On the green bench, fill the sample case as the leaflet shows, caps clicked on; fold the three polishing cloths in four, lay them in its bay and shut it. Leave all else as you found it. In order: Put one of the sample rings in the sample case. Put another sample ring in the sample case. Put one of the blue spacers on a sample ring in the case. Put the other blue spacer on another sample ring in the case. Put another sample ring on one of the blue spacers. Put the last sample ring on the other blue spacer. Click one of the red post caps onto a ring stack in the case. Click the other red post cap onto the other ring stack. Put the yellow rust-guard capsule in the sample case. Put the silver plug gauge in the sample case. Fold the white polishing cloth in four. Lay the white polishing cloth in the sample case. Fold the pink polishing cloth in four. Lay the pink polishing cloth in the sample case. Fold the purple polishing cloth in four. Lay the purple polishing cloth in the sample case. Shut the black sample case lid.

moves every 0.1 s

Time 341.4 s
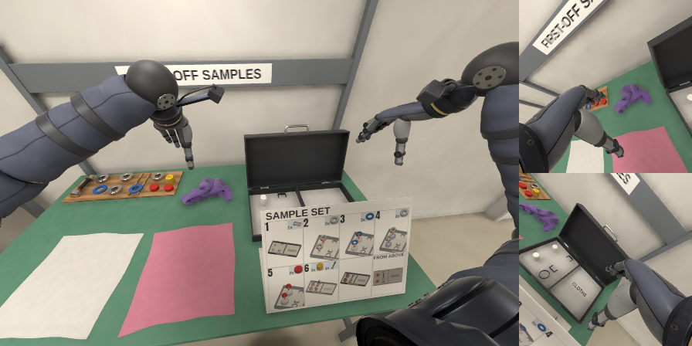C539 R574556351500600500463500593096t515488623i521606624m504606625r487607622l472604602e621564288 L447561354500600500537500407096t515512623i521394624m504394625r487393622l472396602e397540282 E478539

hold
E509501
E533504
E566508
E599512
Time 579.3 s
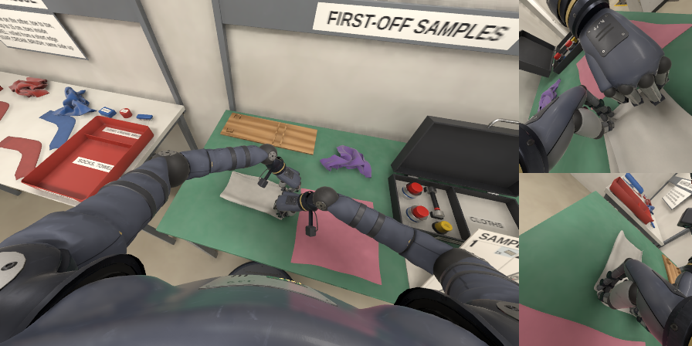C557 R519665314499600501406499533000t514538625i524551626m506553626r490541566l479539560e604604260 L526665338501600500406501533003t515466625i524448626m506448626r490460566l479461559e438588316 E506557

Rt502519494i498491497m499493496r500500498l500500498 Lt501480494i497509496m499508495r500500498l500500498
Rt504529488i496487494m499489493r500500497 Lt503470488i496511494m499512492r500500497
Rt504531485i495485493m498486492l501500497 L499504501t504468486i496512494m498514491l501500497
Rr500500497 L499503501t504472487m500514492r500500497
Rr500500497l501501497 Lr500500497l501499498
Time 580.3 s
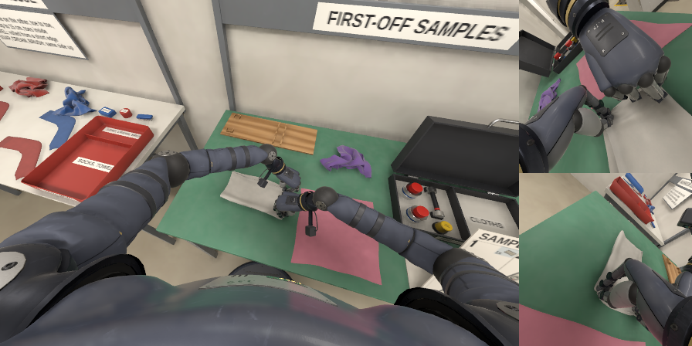C557 R519665314500600500406499533000t515540625i524549625m509552625r490540559l479540553e604604260 L525665338501600500406501533000t515460624i522453625m507448626r490460559l479460553e438589316 E506557

Rr500501498 Lt503473487l500499498
R500502500l500501499 Lr500499498
Rr499501499l500501499 Ll500499499
Lr500499499
Rl500501499 Lr499498499
Rr500501499
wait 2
R500498500 L499499500
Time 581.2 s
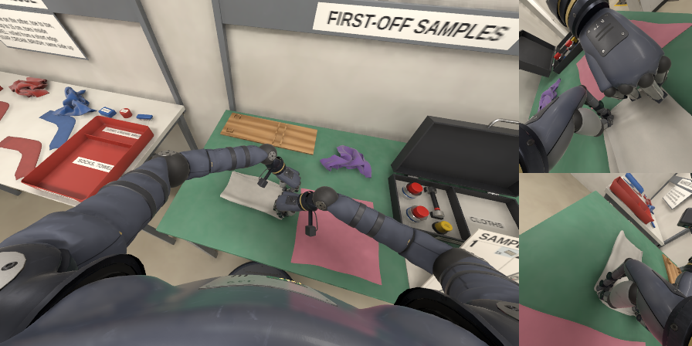C557 R518665314500600500406500533000t515540625i524549625m509552625r490543556l478542551e604604260 L525665338501600500406501533000t515460624i522453624m507449626r490457556l478458551e438589316 E506557

R499493500 L498494500499500501500
R497487501 L496488501
R494482502 L495482502
R492479502500500499500 L493479502
R490478503499499498500 L491478503
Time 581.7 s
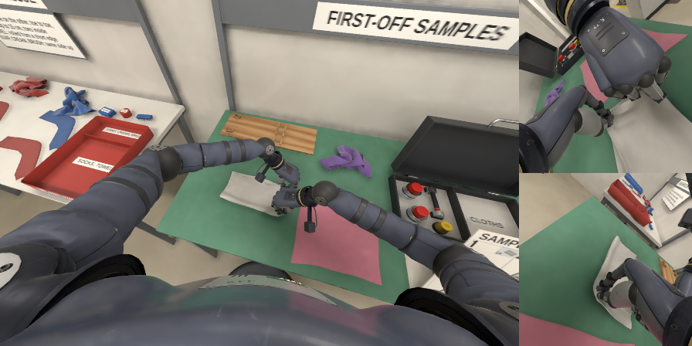C557 R516656314501600500406500533000t515540625i524549625m509552625r490543556l478542551e604603262 L522657339500600500406500533000t515460624i522453624m507449626r490457556l478458551e434585317 E506557

R488479505 L489479504499500499500
R486480505499500499500 L488480505499500498500
R485482505499500498500 L486481505
R484483506 L484482506499500499500e483489502
R482484506500500498500 L482484507499500498500e483490501
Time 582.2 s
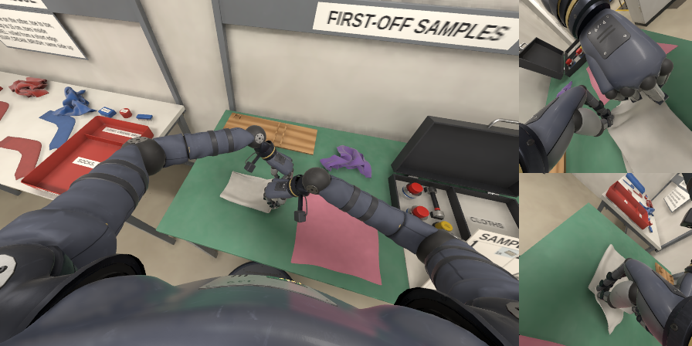C557 R508646317503600499405504532000t515540625i524549625m509552625r490543556l478542551e598603270 L515646342503600499406503533000t515460624i522453624m507449626r490457556l478458551e425580318 E506557

R480486507 L481487507499500498500
R479489507499500498500 L480489507
R479490508499500498500 L479490507499500499500
R478491508 L478491508499500498500
R478493507500500499500 L478493508499500498500
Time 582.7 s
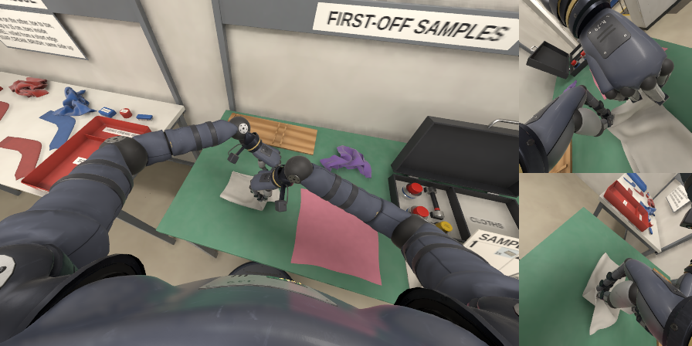C557 R497640321506600498406507532000t515540625i524549625m509552625r490543556l478542551e588604280 L504641346506600497406507533000t515460624i522453624m507449626r490457556l478458551e415578317 E506557

R481495507500500498500 L481494507
R483496506 L484497506500500499500
R488498505500500499500 L488498504
R492499503 L492499503
R495499501 L496500501499500500500
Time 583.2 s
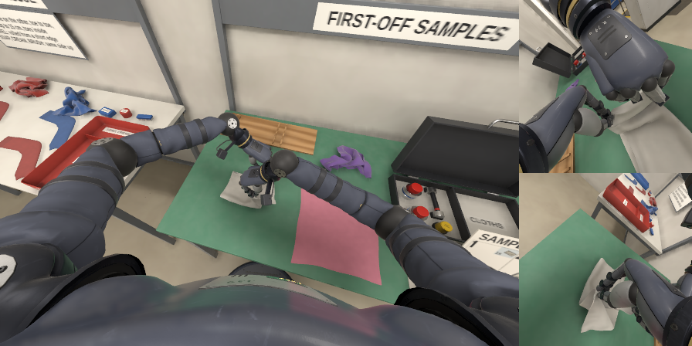C557 R490639324509600497406509532000t515540625i524549625m509552625r490543556l478542551e579604285 L497639348508600497406508532000t515460624i522453624m507449626r490457556l478458551e410577315 E506557

hold
L500500500
hold
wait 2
R496501502499500500500 L496501502
R491503503499500499500 L491502504500500499500
